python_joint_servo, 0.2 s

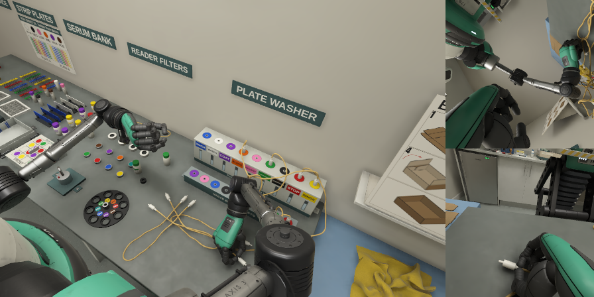R joints 76 28 -111 67 107 -99 -116, 374 -235 3, -13 -44 -89, -96 29 0, 0, tips 18 38 106, 19 52 108, 7 44 67, -9 40 59, -21 40 54. L joints 21 27 -12 97 122 -78 -164, 463 61 278, 54 -84 10, 84 54 0, 6, tips 17 -32 106, 18 -62 108, 6 -44 74, -10 -40 66, -21 -39 59. Torso joints 352. Base. Camera 77 -306 754, 63 32 -70, 51 -86 7
right.servo_j([1.330, 0.488, -1.942, 1.168, 1.868, -1.732, -2.025])
right.gripper.move(0.000)
right.move_thumb(0.018, 0.038, 0.106)
right.move_index(0.019, 0.052, 0.108)
right.move_middle(0.007, 0.044, 0.067)
right.move_ring(-0.009, 0.040, 0.059)
right.move_little(-0.021, 0.040, 0.054)
left.servo_j([0.372, 0.476, -0.214, 1.695, 2.134, -1.367, -2.865])
left.gripper.move(0.006)
left.move_thumb(0.017, -0.032, 0.106)
left.move_index(0.018, -0.062, 0.108)
left.move_middle(0.006, -0.044, 0.074)
left.move_ring(-0.010, -0.040, 0.066)
left.move_little(-0.021, -0.039, 0.059)
torso.move(0.352)
base.move(0.000, 0.000, 0.000)

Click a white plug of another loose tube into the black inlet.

right.servo_j([1.372, 0.609, -1.896, 1.342, 1.898, -1.712, -1.977])
right.move_thumb(0.021, 0.057, 0.094)
right.move_index(0.023, 0.035, 0.095)
right.move_middle(0.007, 0.044, 0.064)
right.move_ring(-0.009, 0.040, 0.058)
right.move_little(-0.021, 0.040, 0.052)
left.servo_j([0.371, 0.476, -0.214, 1.698, 2.133, -1.366, -2.865])
left.move_thumb(0.018, -0.032, 0.106)
left.move_index(0.018, -0.062, 0.107)
left.move_ring(-0.010, -0.039, 0.066)
